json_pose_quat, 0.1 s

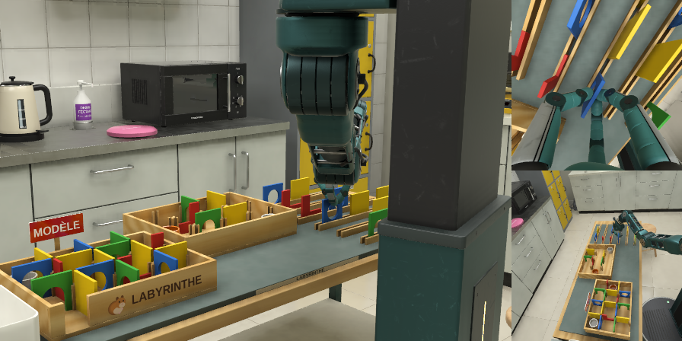R 334 -570 85, -4 -17 -98, -97 25 -1, 6, tips 0 -15 153, 7 4 153, -10 6 152. Base. Camera -377 865 486, 54 -82 -20, -83 -55 0
{"arm": {"position": [0.334, -0.570, 0.085], "rotation": [0.068, 0.608, -0.789, 0.057], "gripper": 0.006, "thumb": [0.000, -0.015, 0.153], "index": [0.007, 0.004, 0.153], "middle": [-0.010, 0.006, 0.152]}, "base": [0.000, 0.000, 0.000]}

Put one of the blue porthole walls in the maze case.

{"arm": {"position": [0.334, -0.571, 0.117], "gripper": 0.000, "thumb": [0.000, 0.003, 0.143], "index": [-0.012, -0.007, 0.138], "middle": [0.009, -0.005, 0.138]}}
